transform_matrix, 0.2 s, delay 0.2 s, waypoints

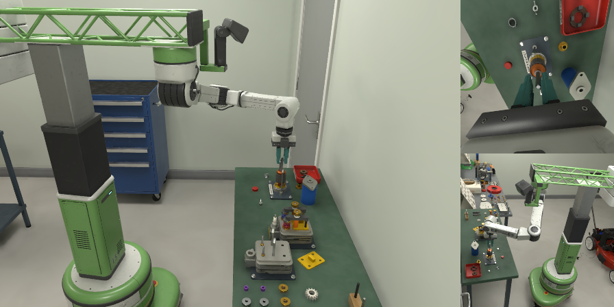R 701 213 154, 0 0 -100, 99 14 0, 20. Base. Camera 694 -1088 807, -15 89 -44, 99 17 0
matrix: -0.137 0.991 -0.003 0.701 0.991 0.137 0.000 0.213 0.000 -0.003 -1.000 0.154; gripper: 0.020
base: 0.000 0.000 0.000

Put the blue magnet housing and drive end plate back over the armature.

matrix: -0.141 0.990 -0.003 0.709 0.990 0.141 0.002 0.209 0.002 -0.002 -1.000 0.186; gripper: 0.060
